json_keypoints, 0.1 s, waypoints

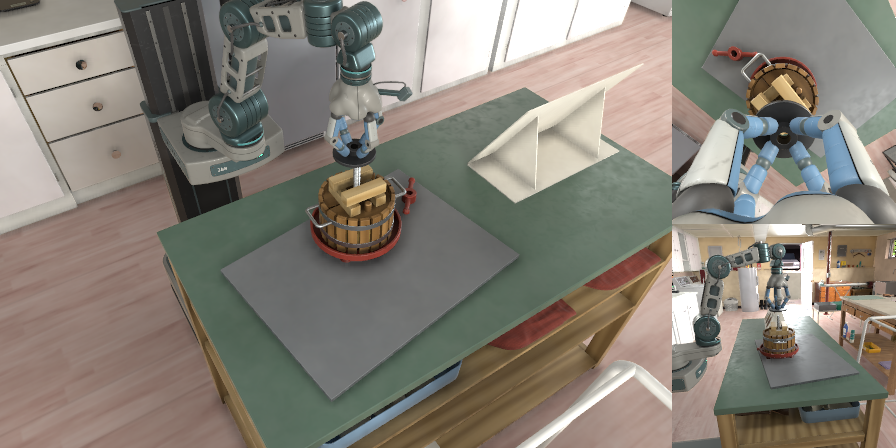R 562 171 1147, 0 0 -100, 7 -100 0, 29, tips 0 -24 156, 24 0 157, 0 24 156, -24 0 157. Base. Camera 1322 -326 1832, -60 36 -71, 52 86 -1
{"arm": {"points": [562.7, 170.8, 1267.4, 560.6, 194.8, 1147.3, 563.8, 146.3, 1147.5], "thumb": [0.0, -24.0, 155.6], "index": [23.8, 0.0, 156.5], "middle": [0.0, 23.6, 156.5], "ring": [-23.7, 0.0, 156.8]}, "base": [0.0, 0.0, 0.000]}

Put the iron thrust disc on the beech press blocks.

{"arm": {"points": [562.3, 176.0, 1261.9, 561.2, 193.3, 1141.9, 563.5, 159.4, 1141.8], "thumb": [0.0, 1.3, 141.1], "index": [-16.3, 0.0, 128.6], "middle": [0.0, -15.7, 128.6], "ring": [16.6, 0.0, 128.8]}, "base": [0.2, 0.0, -0.001]}
